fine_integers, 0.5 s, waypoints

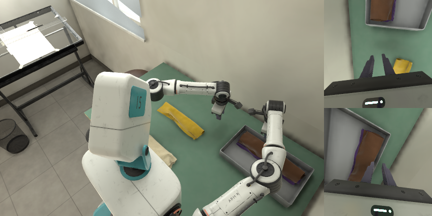R 697 -185 121, 28 -4 -96, 93 28 26, 30. L 628 53 121, 25 8 -97, -93 -27 -26, 30. Base. Camera -26 -308 1025, 39 52 -76, 75 -66 -7
69708,-18511,12107,17410,22955,2019,3006,62750,5345,12106,-23396,17475,-2284,3008,0,0,0

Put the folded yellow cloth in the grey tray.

66192,-13713,12070,17412,22946,2100,3006,59979,11124,11980,-23399,17470,-2284,3008,16,-3,4
